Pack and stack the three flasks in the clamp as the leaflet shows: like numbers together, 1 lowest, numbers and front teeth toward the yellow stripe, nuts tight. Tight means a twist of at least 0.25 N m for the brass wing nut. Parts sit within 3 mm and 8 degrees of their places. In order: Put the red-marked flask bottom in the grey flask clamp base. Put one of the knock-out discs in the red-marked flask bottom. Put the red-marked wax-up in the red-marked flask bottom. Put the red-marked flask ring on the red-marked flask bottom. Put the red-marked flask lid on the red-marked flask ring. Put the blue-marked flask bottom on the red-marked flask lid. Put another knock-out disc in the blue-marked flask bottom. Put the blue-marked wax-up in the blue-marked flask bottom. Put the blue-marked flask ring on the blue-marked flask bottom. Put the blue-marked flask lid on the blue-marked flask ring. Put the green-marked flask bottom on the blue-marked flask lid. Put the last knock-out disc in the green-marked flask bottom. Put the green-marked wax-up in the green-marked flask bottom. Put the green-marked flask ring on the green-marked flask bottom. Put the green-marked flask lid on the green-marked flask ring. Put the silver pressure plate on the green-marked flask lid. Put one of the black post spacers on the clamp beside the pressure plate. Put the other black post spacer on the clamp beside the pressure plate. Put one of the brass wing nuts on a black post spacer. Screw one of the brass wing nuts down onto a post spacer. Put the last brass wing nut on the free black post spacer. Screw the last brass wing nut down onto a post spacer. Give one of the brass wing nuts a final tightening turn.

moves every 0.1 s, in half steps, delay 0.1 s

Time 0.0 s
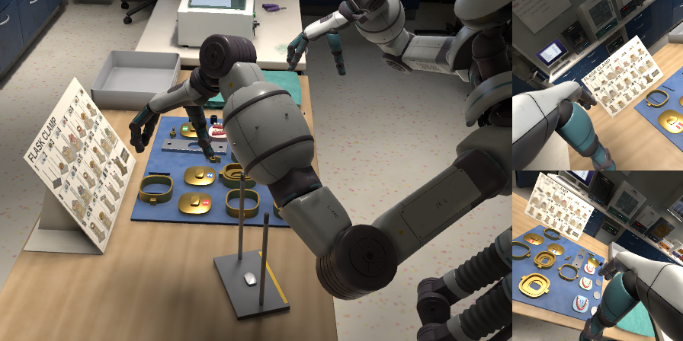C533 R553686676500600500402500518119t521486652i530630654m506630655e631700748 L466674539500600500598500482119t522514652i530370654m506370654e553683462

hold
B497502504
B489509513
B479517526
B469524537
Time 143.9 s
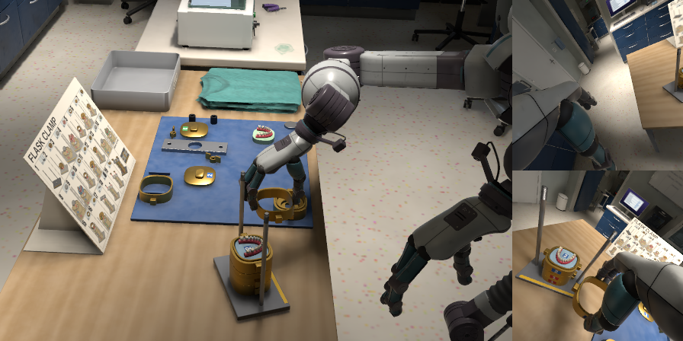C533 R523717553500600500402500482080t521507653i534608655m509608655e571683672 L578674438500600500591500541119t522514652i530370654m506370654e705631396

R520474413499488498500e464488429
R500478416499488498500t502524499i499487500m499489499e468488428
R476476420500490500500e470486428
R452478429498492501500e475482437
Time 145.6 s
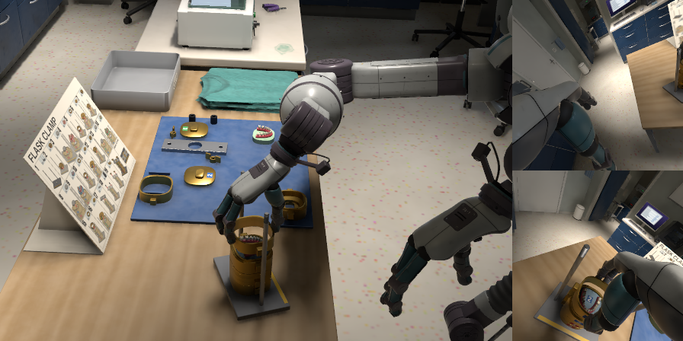C533 R509714522500600500405501468080t522507653i533608655m509608655e559680641 L578674438500600500591500541119t522514652i530370654m506370654e705631397

R497504497
R497508497
R499510498
R500510500t501523499
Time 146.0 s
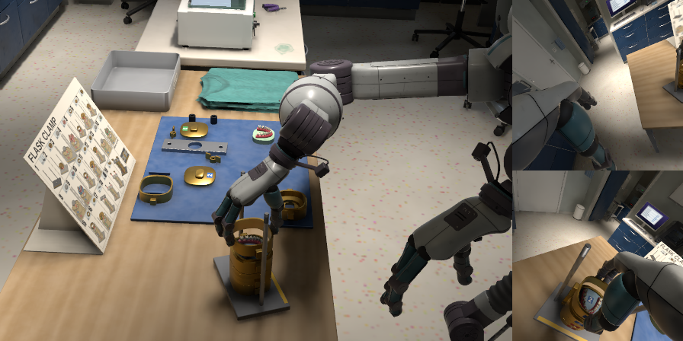C533 R508716521500600500405501468080t522507653i533608655m509608655e559681641 L578674438500600500591500541119t522514652i530370654m506370654e705631397

R501510502
R501510502
R502510499e501500502
R502510499t501525498e501498502
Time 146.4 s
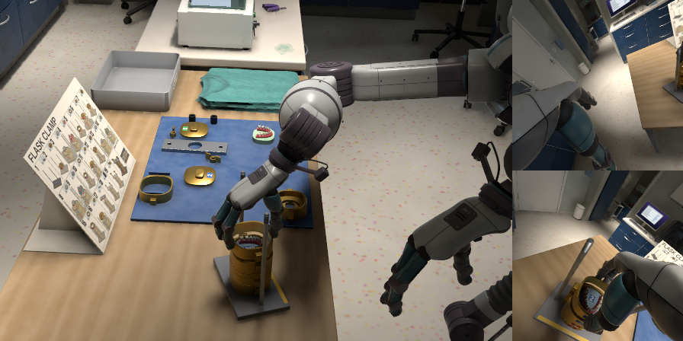C533 R508718521500600500405500468080t522507653i533608655m509608655e560682641 L578674438500600500591500541119t522514652i530370654m506370654e705631397

R500510500
R500510500
R500510500
R500508500t501524499
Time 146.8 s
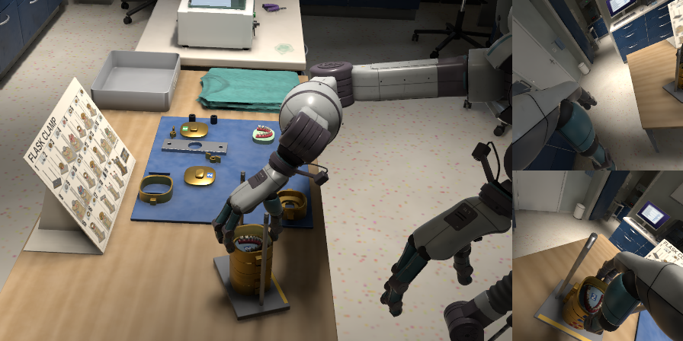C533 R508720521501600500405501468080t522507653i533608655m509608655e560683641 L578674438500600500591500541119t522514652i530370654m506370654e705630397

R500504500
R500498500
hold
hold
hold
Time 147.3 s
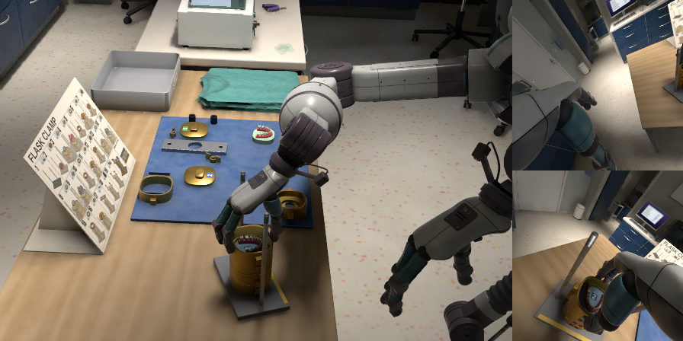C533 R509721521500600500405500468080t522507653i533608655m509608655e560683642 L578674438500600500591500541119t522514652i530370654m506370654e705630397

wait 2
R500502500t500512500i500494500m500495499
Rt501500500i500500501m500499500
R500500500t500499500i500501500m500501500
hold
Rt500499500i500501499m500501500
Ri500501500m500501500
Rt500496500i500505500m500506500
Rt500493500i500506500m500507500
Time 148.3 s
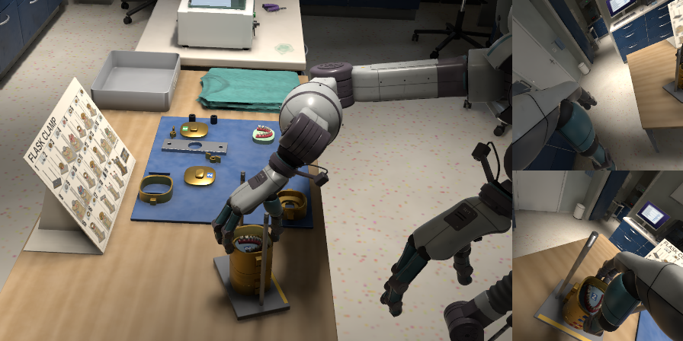C533 R509721521500600500405500468085t522504653i534610654m509610655e560683641 L578674438500600500591500541119t522514652i530370654m506370654e705630397

Rt500495500i500505500
Rt500498500m500502500
R500492500
R500474500
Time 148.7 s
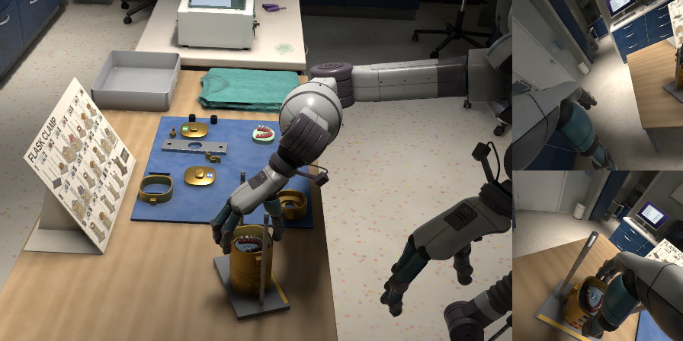C533 R508720521500600500405501468097t522499653i534616654m509616655e560683641 L578674438500600500591500541119t522514652i530370654m506370654e705630397

R500458500
R502450499
R502460499500500500500
R500476500
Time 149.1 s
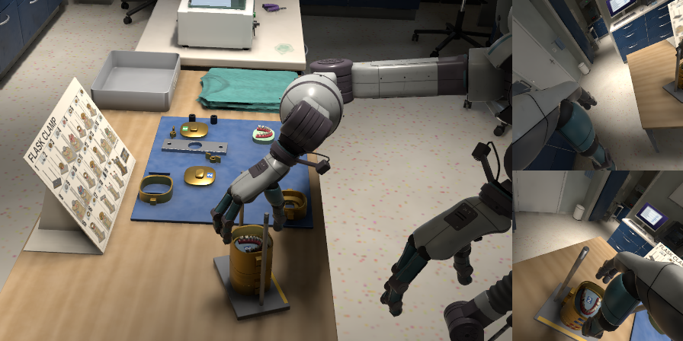C533 R509712521500600500405500468096t522499653i534616654m509616655e559680641 L578674438500600500591500541119t522514652i530370654m506370654e705630397

hold
hold
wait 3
Rt500499500i499502500m499493499
Rt500495500i495507500m498467489
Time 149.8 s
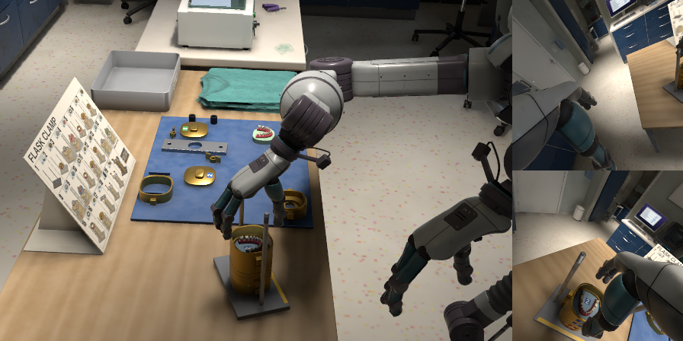C533 R509711521500600500405500468096t522499653i534616654m509616655e559679641 L578674438500600500591500541119t522514652i530370654m506370654e705630397

Rt500490499i492511499m498449468
Rt500489499i490510499m500449451
Rt500492499m501470451
Ri496502499
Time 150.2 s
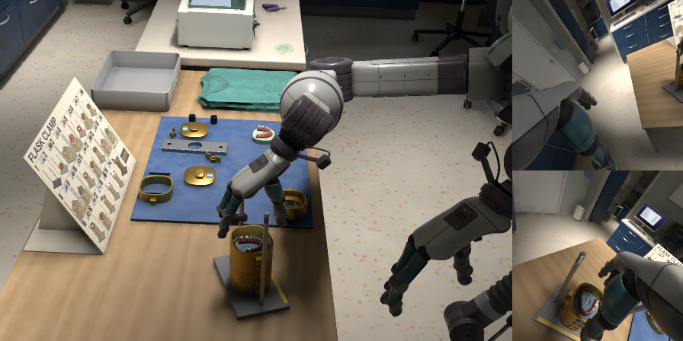C533 R509711521500600500405500468086t522490653i526627654m507566625e559679641 L578674438500600500591500541119t522514652i530370654m506370654e705630397

hold
Rm500499496
hold
hold
hold
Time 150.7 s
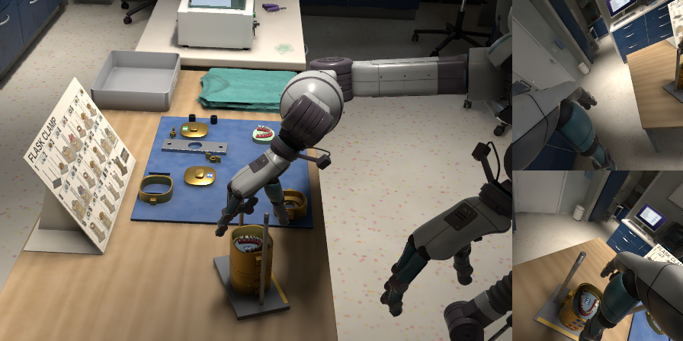C533 R509711521500600500405500468085t522487652i522629653m508554594e559679641 L578674438500600500591500541119t522514652i530370654m506370654e705630397

R516494510t499506501i499491502
R534490523500502500500t499510501i499487502e507494529
R554494542t500512501i500485502e512498548
R569502555501504502500t500512500i500488500e518504559
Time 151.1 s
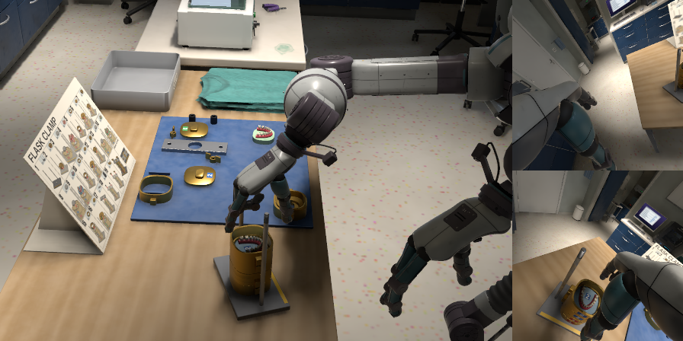C533 R514709526500600500405500468069t521496653i521617655m508554593e560678646 L578674438500600500591500541119t522514652i530370654m506370654e706630397

R571510564500504500500t500511500i500489500e522512566
R564510568500504500500t500511500i500489497e527512569
R548514576500506500500t500510499i501489491e530510572
R530512579502506499500t501511493i502490486
